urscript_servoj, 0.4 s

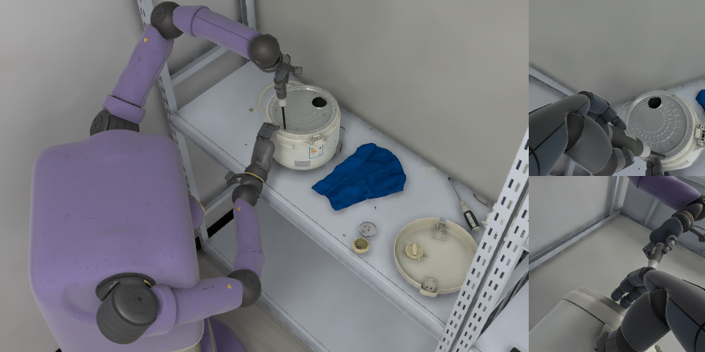R joints 58 -12 -86 72 -70 -37 117, 468 287 145, 60 73 -33, 20 26 94, 48, tips 17 9 106, 26 72 106, 7 72 106. L joints 143 36 -117 95 96 -106 109, 501 288 345, -5 -4 -100, -43 -90 6, 21, tips 17 -20 105, 26 -57 106, 7 -57 106. Torso joints 353. Camera 282 -862 1445, 8 61 -79, 98 -20 -6
servoj([1.0152, -0.2137, -1.5095, 1.2486, -1.2288, -0.6460, 2.0386]) # right
rq_move(108) # right
set_thumb([0.017, 0.009, 0.106]) # right
set_index([0.026, 0.072, 0.106]) # right
set_middle([0.007, 0.072, 0.106]) # right
servoj([2.4902, 0.6308, -2.0405, 1.6536, 1.6699, -1.8535, 1.9058]) # left
rq_move(189) # left
set_thumb([0.017, -0.020, 0.105]) # left
set_index([0.026, -0.057, 0.106]) # left
set_middle([0.007, -0.057, 0.106]) # left
set_torso([0.353])

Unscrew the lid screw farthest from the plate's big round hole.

servoj([1.0148, -0.2148, -1.5094, 1.2465, -1.2249, -0.6446, 2.0362]) # right
rq_move(113) # right
set_index([0.026, 0.071, 0.106]) # right
set_middle([0.007, 0.069, 0.106]) # right
servoj([2.5029, 0.5550, -2.1135, 1.5649, 1.7801, -1.9219, 2.1019]) # left
rq_move(235) # left
set_thumb([0.021, -0.056, 0.089]) # left
set_index([0.026, -0.034, 0.095]) # left
set_middle([0.007, -0.044, 0.101]) # left
